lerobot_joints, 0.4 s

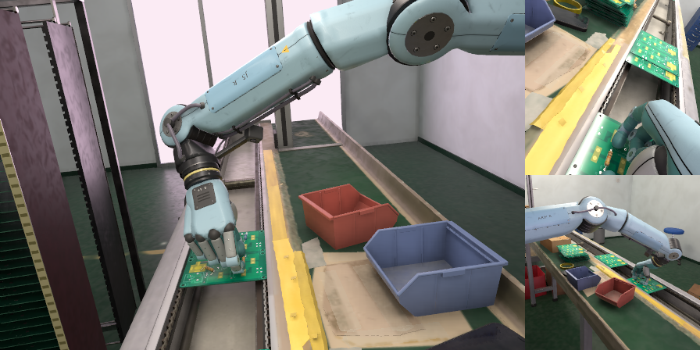R joints -52 77 -33 47 -114 -91 69, 684 469 -4, -18 -18 -97, -71 70 0, 17, tips 16 24 106, 17 66 108, 6 45 65, -10 42 58, -21 41 53. Torso joints 565. Camera 272 809 302, 68 -67 -30, -72 -69 -10
{"j1.pos": -52.4, "j2.pos": 77.0, "j3.pos": -32.7, "j4.pos": 46.7, "j5.pos": -113.8, "j6.pos": -90.7, "j7.pos": 68.7, "grip.pos": 17, "thumb_x.pos": 16.0, "thumb_y.pos": 23.7, "thumb_z.pos": 106.2, "index_x.pos": 17.3, "index_y.pos": 66.0, "index_z.pos": 108.1, "middle_x.pos": 6.4, "middle_y.pos": 44.7, "middle_z.pos": 65.5, "ring_x.pos": -10.1, "ring_y.pos": 42.3, "ring_z.pos": 58.2, "little_x.pos": -21.4, "little_y.pos": 40.9, "little_z.pos": 52.9, "t1.pos": 564.8}

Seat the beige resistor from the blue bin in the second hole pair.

{"j1.pos": -52.5, "j2.pos": 76.6, "j3.pos": -32.8, "j4.pos": 47.3, "j5.pos": -113.8, "j6.pos": -90.8, "j7.pos": 68.5, "grip.pos": 19, "thumb_x.pos": 15.6, "thumb_y.pos": 22.8, "thumb_z.pos": 106.5, "index_x.pos": 17.1, "index_y.pos": 66.4, "index_z.pos": 108.2, "middle_x.pos": 6.4, "middle_y.pos": 44.8, "middle_z.pos": 64.7, "ring_x.pos": -10.2, "ring_y.pos": 42.4, "ring_z.pos": 58.1, "little_x.pos": -21.7, "little_y.pos": 41.4, "little_z.pos": 52.3, "t1.pos": 564.8}
